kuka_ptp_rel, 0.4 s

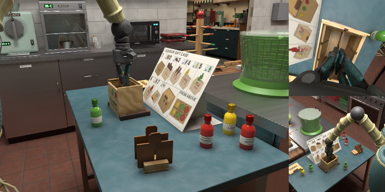R joints 145 -10 -3 117 19 -30 109, 655 -192 142, 0 -1 -100, -85 53 0, 3. Torso joints 643. Base. Camera -126 -859 417, 77 55 -32, 57 -82 -2

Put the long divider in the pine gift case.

PTP_REL {A1 -1.83, A2 0.22, A3 0.16, A4 0.00, A5 0.41, A6 1.86, A7 -0.35}
GRIP(0.0)
